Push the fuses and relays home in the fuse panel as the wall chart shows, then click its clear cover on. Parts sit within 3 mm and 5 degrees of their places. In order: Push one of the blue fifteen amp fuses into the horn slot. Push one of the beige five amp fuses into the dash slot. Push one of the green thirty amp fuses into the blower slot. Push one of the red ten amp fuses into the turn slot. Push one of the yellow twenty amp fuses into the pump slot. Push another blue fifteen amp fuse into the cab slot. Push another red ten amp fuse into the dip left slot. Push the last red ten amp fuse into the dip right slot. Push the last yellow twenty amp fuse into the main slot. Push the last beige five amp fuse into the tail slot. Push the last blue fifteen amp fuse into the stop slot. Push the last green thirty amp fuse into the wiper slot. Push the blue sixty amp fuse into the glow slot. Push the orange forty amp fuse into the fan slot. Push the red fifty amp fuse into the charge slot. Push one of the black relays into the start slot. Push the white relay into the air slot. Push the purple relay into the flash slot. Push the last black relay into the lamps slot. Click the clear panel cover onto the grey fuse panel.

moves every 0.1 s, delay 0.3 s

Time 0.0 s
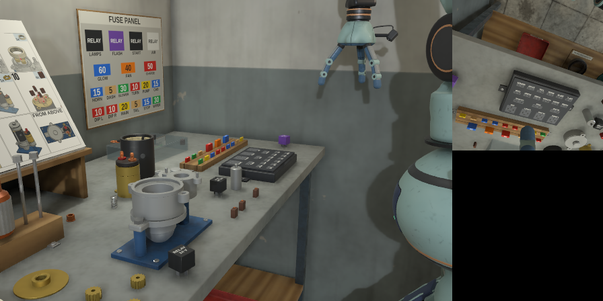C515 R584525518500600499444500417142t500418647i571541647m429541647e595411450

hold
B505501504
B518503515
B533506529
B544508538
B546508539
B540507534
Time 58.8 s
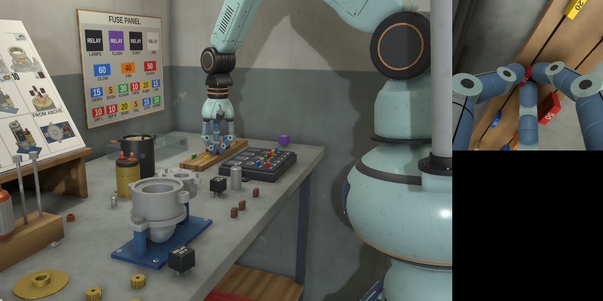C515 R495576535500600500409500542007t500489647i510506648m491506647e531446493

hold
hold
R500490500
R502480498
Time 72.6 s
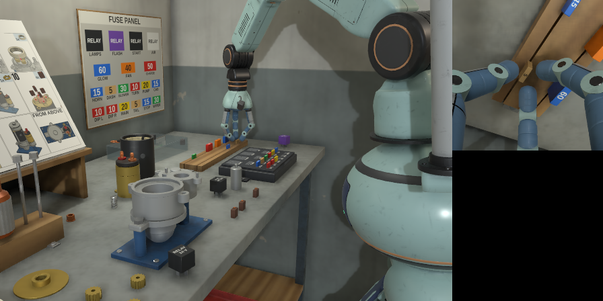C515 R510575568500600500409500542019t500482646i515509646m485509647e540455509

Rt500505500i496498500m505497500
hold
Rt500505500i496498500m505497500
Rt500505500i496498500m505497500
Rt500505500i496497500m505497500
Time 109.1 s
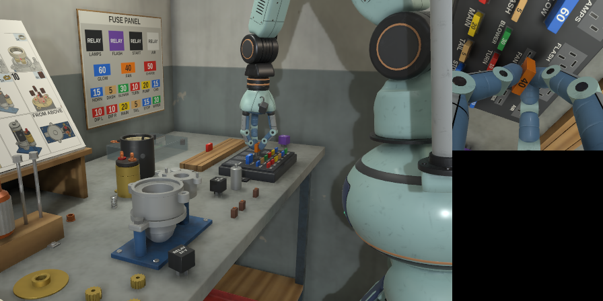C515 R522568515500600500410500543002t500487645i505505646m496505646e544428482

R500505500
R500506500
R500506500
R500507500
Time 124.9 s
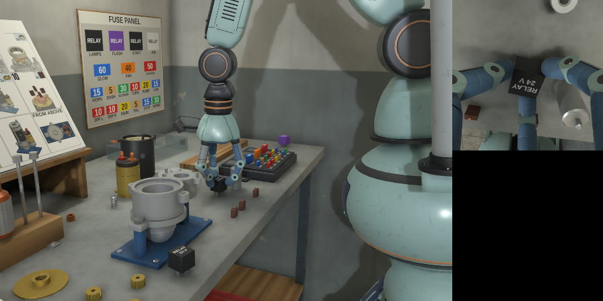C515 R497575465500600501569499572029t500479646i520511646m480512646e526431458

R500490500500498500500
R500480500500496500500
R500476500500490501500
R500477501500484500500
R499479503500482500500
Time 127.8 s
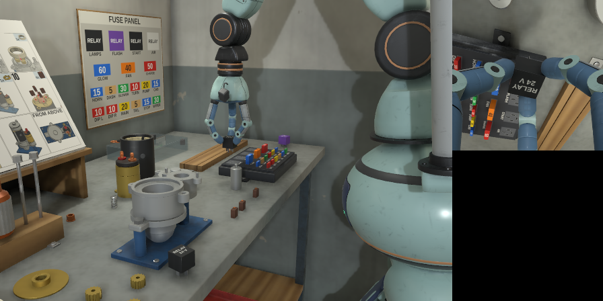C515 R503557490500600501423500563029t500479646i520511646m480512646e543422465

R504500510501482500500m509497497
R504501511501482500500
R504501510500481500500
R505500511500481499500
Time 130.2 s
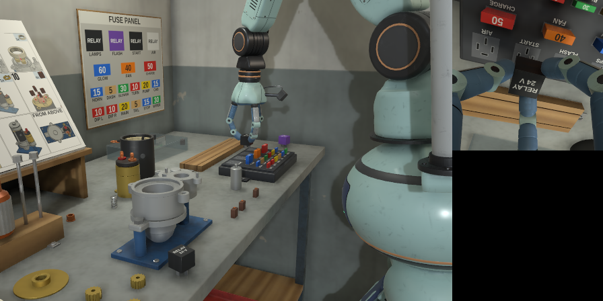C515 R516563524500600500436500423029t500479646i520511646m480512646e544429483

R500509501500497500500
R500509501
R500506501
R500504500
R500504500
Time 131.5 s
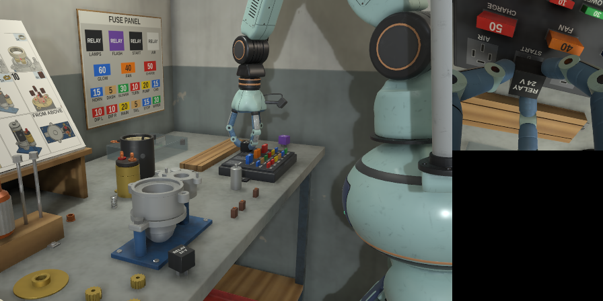C515 R516568524499600501438500422029t500479646i520511646m480512646e542432486

R500508500t500518491
R500509500i474488485
R500510499i474491486m525485485
R500511499499500499500t500517492i476489486
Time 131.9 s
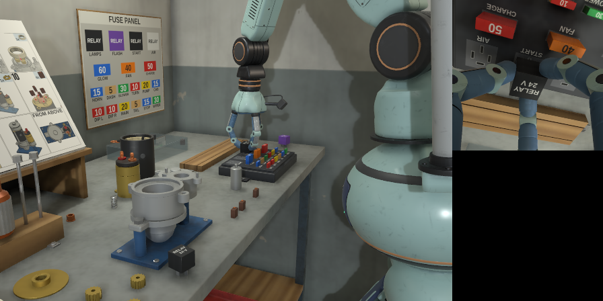C515 R516569524499600501438500422025t500482645i519508645m481512645e542432486

R500512499
R500512499
hold
hold
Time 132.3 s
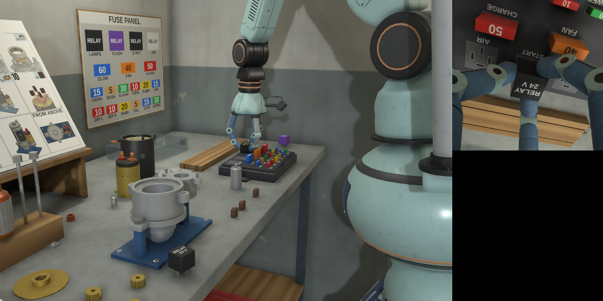C515 R516571524500600501438500422024t500482644i519507645m481512645e541433487

R500505498t500513494i481493491m518488491
R500501498t500505499i493498498m507496498
R500501498t500499500i501501500m499500500
R500501498t500498500i502502500m498501500
hold
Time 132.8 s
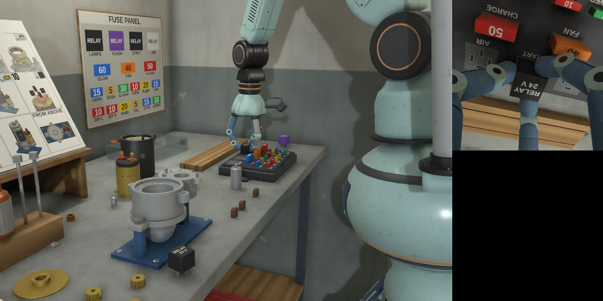C515 R516571524499600501438500422024t500482645i519505644m482512645e541434488

R500497499t500500499
R500483497
R498471493500499500500t500495499i505503500m496503500
R492472478500498500500t500492501i506506501m495503501
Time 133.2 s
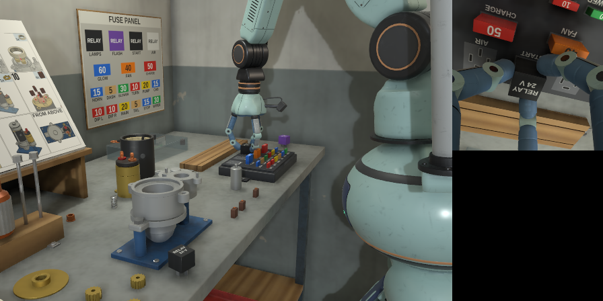C515 R516571524500600500438500422029t500478645i521506645m479513645e541434487

R485480463500497500500i505507501
R481487454500496500500t500495501i503506501m497501501
R481492453499495500500
R481494452499494500500t500498501i501502501
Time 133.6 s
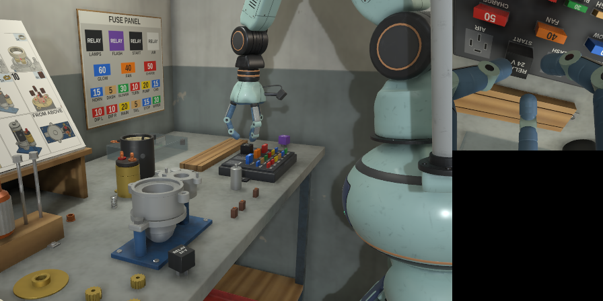C515 R515561520500600500439500421038t500474645i525509645m476515645e544427480

R482495452499494500500
R481495451499493500500m499500500
R481496452499494500500
R482497452499495500500
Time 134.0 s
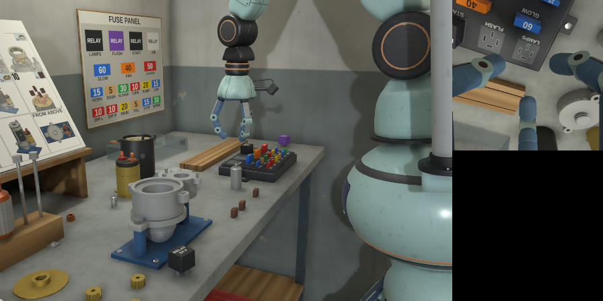C515 R506557499500600501445501417046t500469646i527515646m473516646e544422468

R482498453499495501500
R483498455499496501500
R484499458499497500500
R487500466499498500500
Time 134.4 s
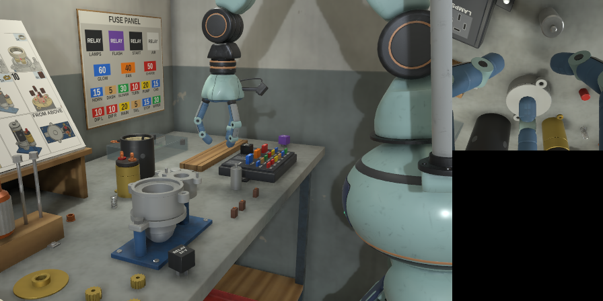C515 R498555478501600501453501412048t500468647i528516647m473516646e543420459

R490500476499498500500
R495500488
hold
hold
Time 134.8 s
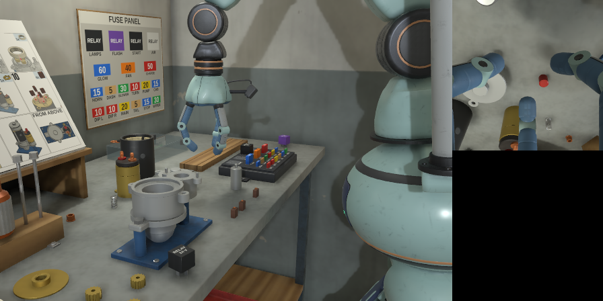C515 R491554460500600501457501410048t500468647i528516647m473516646e540421452

hold
B504501500
B516502500
B530504500
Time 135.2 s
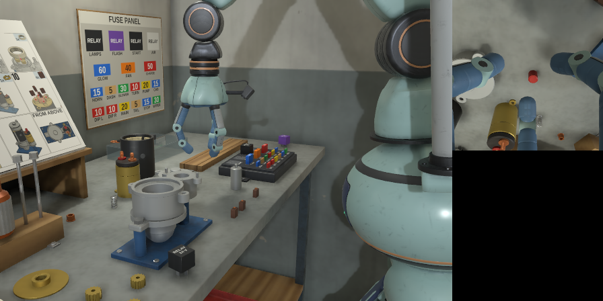C515 R490554457500600500458500409048t500468647i528516647m473516646e539421451

B537505501
B533505501
B519503500
hold
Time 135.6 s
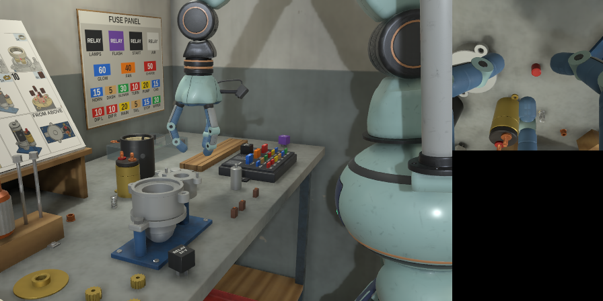C515 R484554459500600500458500409048t500468647i528516647m473516646e533421453

hold
hold
hold
R498501500
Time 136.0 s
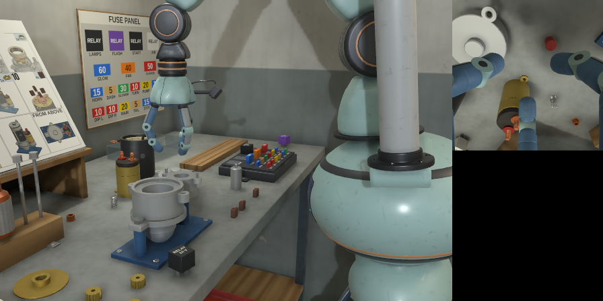C515 R474555462501600500458500409048t500468647i528516647m473516646e523421456

hold
hold
hold
hold
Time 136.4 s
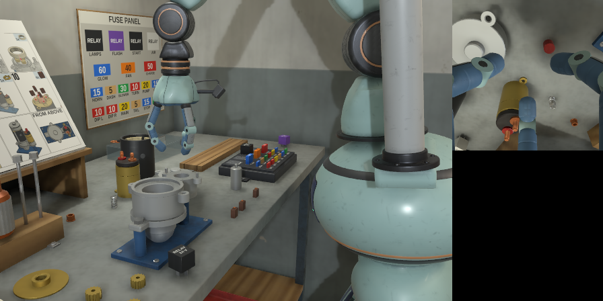C515 R475555462500600500458500409048t500468647i528516647m473516646e524421456

R486496508500502500500
R472492516500506501500
R465492519499511502500
R465495518498515503500
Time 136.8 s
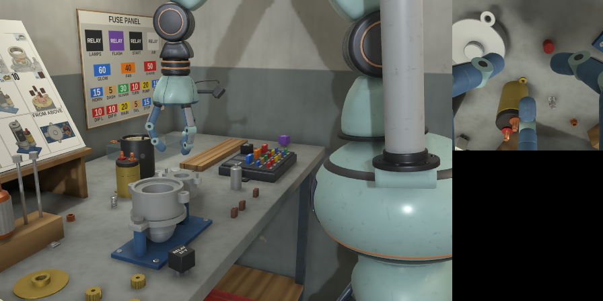C515 R475555462500600500458500409048t500468647i528516647m473516646e524421456

R468498516498517503500
R471499514498518503500
R474500511498518503500
R476500510498518503500
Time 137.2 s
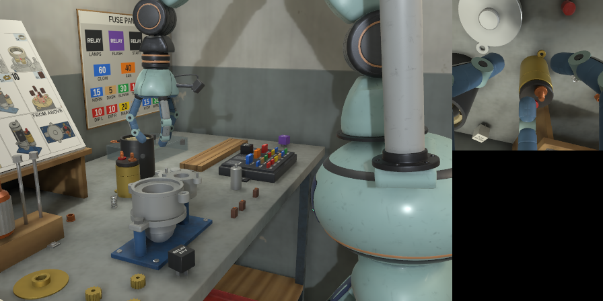C515 R461552469498600499445498417048t500468647i528516647m473516646e519424459

R478501510498518503500
R479501510498517503500
R480502509497517503500
R481502509497518503500
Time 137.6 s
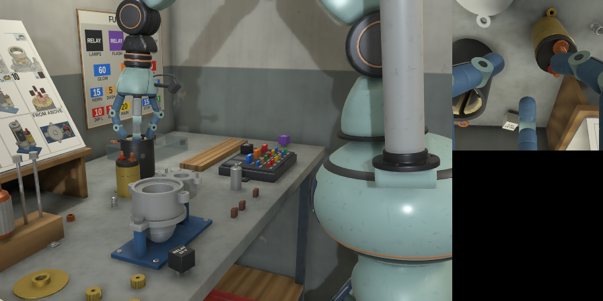C515 R449551474493600497424493435048t500468647i528516647m473516646e514429462

R482502509497518502500
R482502508496517502500
R482503509496517503500
R482503509496517503500
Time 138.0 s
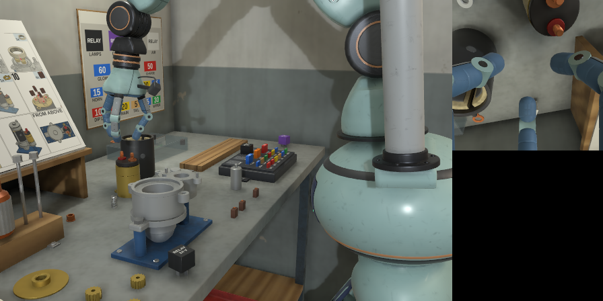C515 R440552479489599495410488459048t500468647i528516647m473516646e510433464

R482504510496518502500
R482504510496518502500
R482505510496517502500
R481506511495517502500
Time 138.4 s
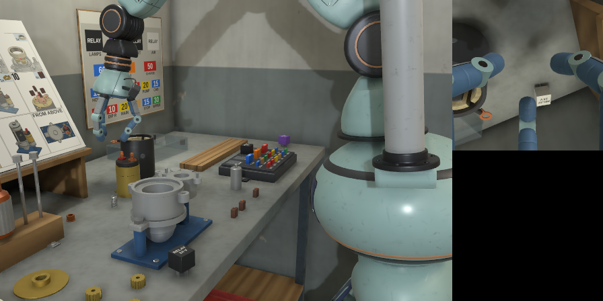C515 R432553483484598493403483484048t500468647i528516647m473516646e506437467

R479507512495517502500
R477508513495517502500
R476509515495517502500
R473510517494517502500
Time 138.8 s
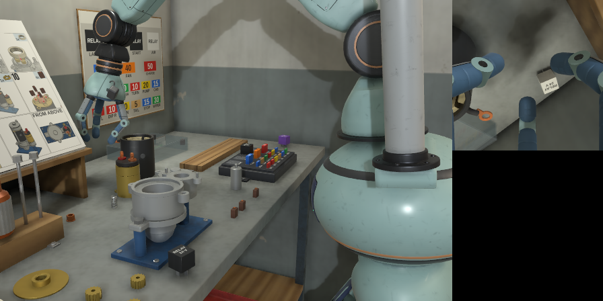C515 R425555487480598492402481509048t500468647i528516647m473516646e502442470

R472514517494516501500
R473517516495515501500
R482518511497509501500
R492517505499503501500
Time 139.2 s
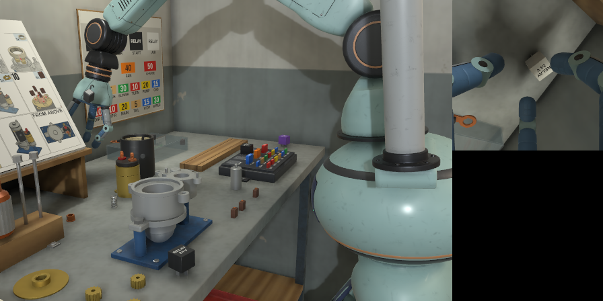C515 R412559494475596490410481539048t500468647i528516647m473516646e496452474

R498511501
R500503500501500501500
hold
hold
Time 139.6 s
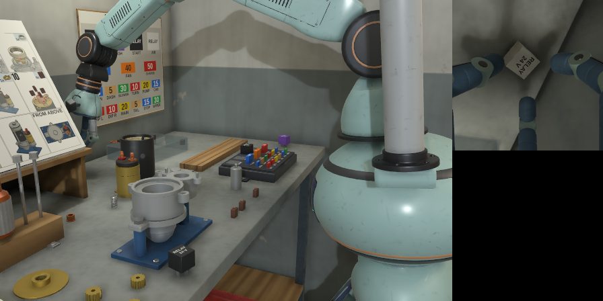C515 R404567499473596488416483552048t500468647i528516647m473516646e491464477

R499509499
R498518499
R499521499
R499515500500499500500
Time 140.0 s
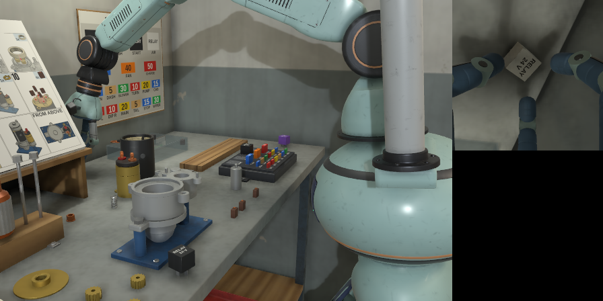C515 R404568499472596489417482552048t500468647i528516647m473516646e491464477

R500509500
hold
hold
Rt500506500i495498500m504498500
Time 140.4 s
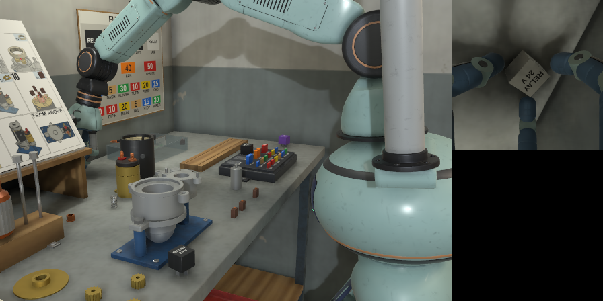C515 R404575499473596489416482552048t500468647i528516647m473516646e489469478

hold
Rt500506500i495498500
Rt500506500i496497500m504498500
Rt500506500i496497500m504498500
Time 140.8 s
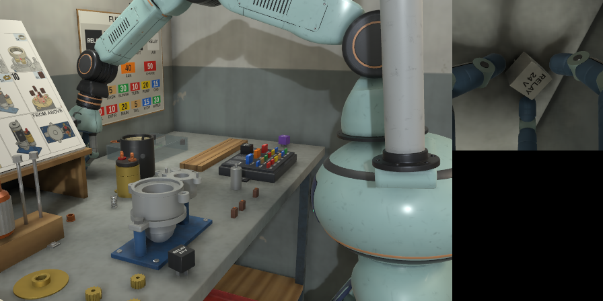C515 R404576499473596489416482551043t500471647i526515647m474515646e489469478

Rt500506500i496497500m504498500
Rt500501499i499499499m500499500
Rt500504498i495497497m504497498
Rt500507497i491495496m509495496
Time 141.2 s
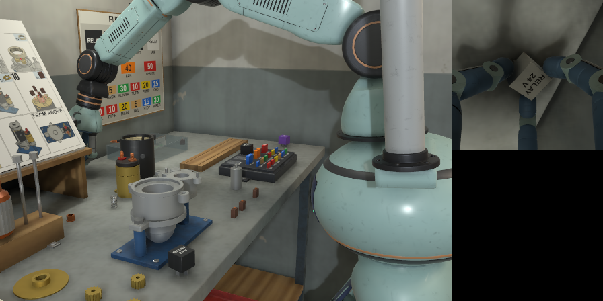C515 R404576499473596489416482551032t500478647i521512647m478513647e489469478

hold
hold
hold
R500489500
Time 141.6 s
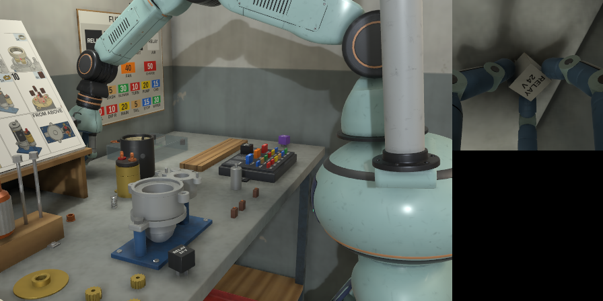C515 R404576499473596489416482551030t500479647i520511646m479512646e489469478

R501476500
R508465503500499500500
R516459506500498500500
R526459510500498500500
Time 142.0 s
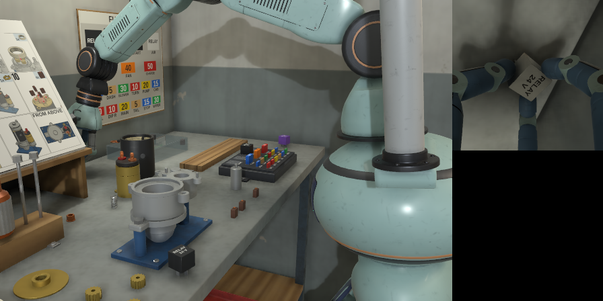C515 R404573499473596489416482551030t500479647i520511646m479513646e489468478

R535464513500497500500
R541471514500497499500
R544477516500497499500
R546485517500496499500
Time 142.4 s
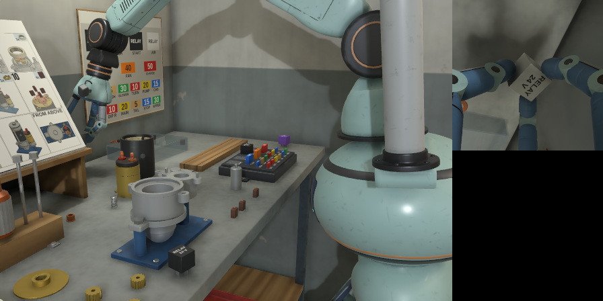C515 R413556502472595488415481549030t500479647i520511646m479513646e496454478

R549490517500495499500
R549497517500495499500
R549502517500495499500
R549505517500495499500
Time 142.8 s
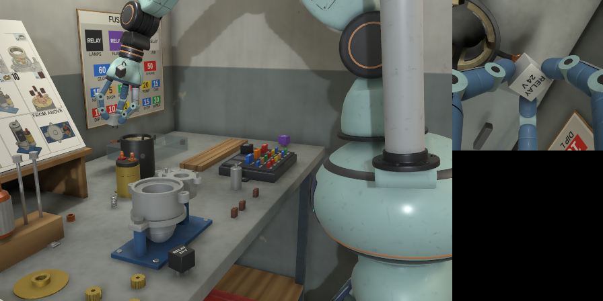C515 R433547508473595487412481544029t500479647i520511646m479513646e509439479

R549507517500494499500
R549508517500494499500
R549508516500495499500i493497498m508494497
R550508517500495499500
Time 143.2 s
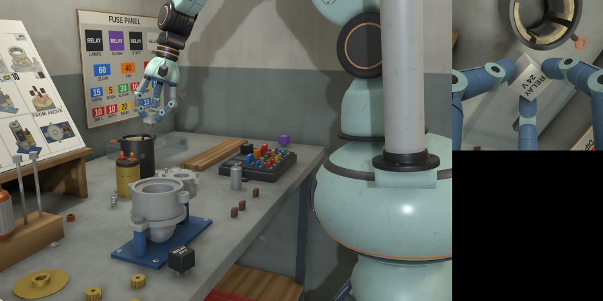C515 R455547515474595485409481537029t500479647i520511646m479513646e520432482

R549508517500495499500
R548508516500495499500
R548508516500495499500
R550509517500496499500
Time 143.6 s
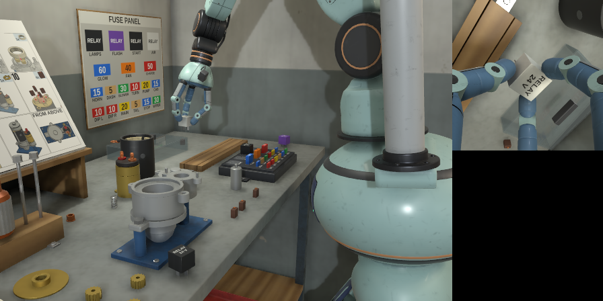C515 R477551522476595482406482530030t500479647i520512646m479512646e528429486

R550509517500497499500
R549508517501497499500
R547509516501497499500
R540512514500497499500
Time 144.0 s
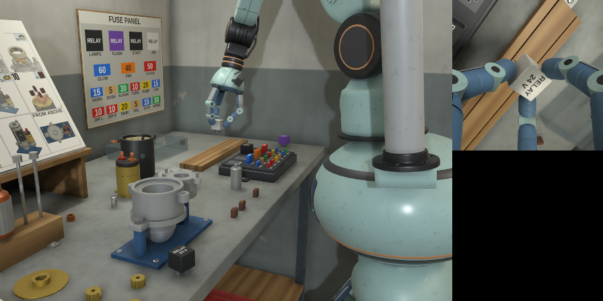C515 R496554528477595481405482524030t500479647i519512646m478512646e535428491

R533516511m509496496
R518517506
R506516502
R501510500
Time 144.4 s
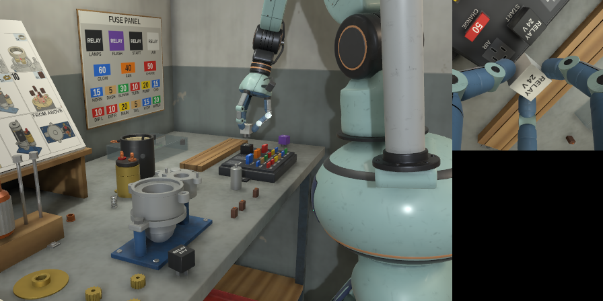C515 R516558535478595480404482519030t500479647i519512646m478512646e542429497

hold
hold
hold
R500504499
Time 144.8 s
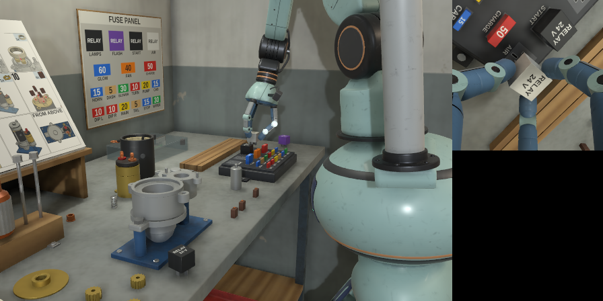C515 R521565536478595480403482519029t500479647i520512647m479513646e543432502

R500507498500499500500
R500507499
R500506500
R500505500
R499503500
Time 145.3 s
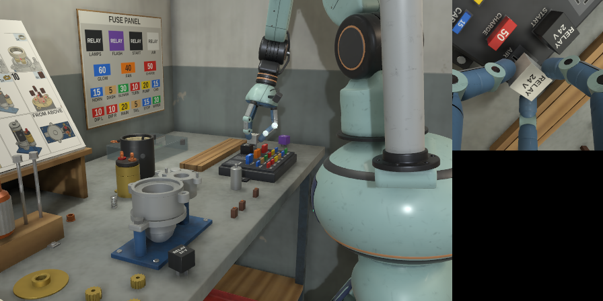C515 R521566536478596480403482519029t500479647i520512647m479513646e543433503

R499503500
R500504500
hold
hold
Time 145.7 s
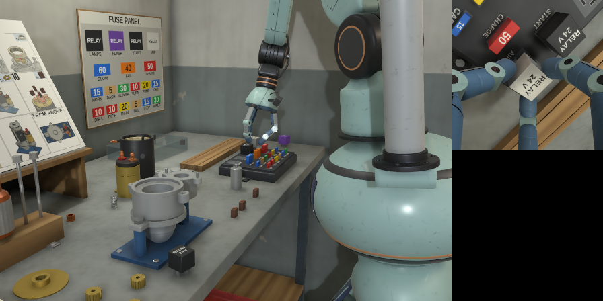C515 R521569536479596480403482518029t500479647i520512647m479513646e542435504

hold
Rt500503499i496498499m504497499
R500501500t500499500i499500500m501500500
R500500500t500498500i502501500m498501500
Rt500496500i503502500m497502500
